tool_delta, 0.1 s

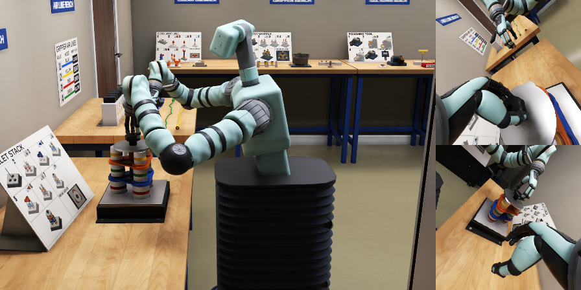R -254 467 1931, 0 100 0, -33 0 -94, 49, tips 13 8 105, 18 70 105, 4 70 105. L -281 454 1648, 0 100 0, 43 0 -90, 38, tips 22 -14 104, 18 -64 105, 3 -64 105. Base. Camera 707, 0 28 96, 100 0 0

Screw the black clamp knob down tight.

R500500500500500500501t500500500i500499500m500500500 L497501499500499514482t494470491i500520495m501512497 B500500500
